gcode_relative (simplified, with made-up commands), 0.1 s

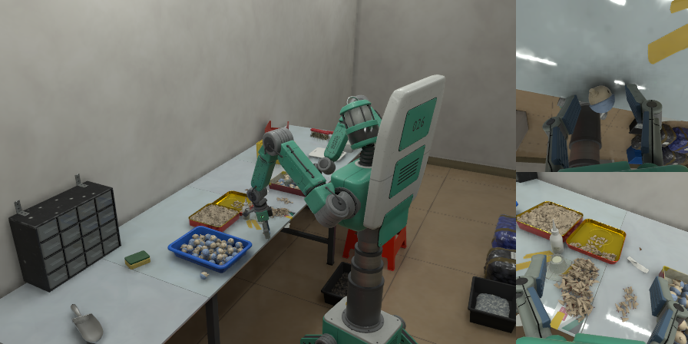R 537 -93 347, 83 38 -41, 42 -91 0, 116. L 450 169 175, -15 -13 -98, 66 -75 0, 60. Base. Camera -859 1689 1346, 61 -69 -39, -75 -66 -1

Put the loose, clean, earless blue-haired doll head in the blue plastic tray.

T2 G91 G1 X0.4 Y0.2 Z0.5 A-0.3 B-0.3 C0.0 S25.2
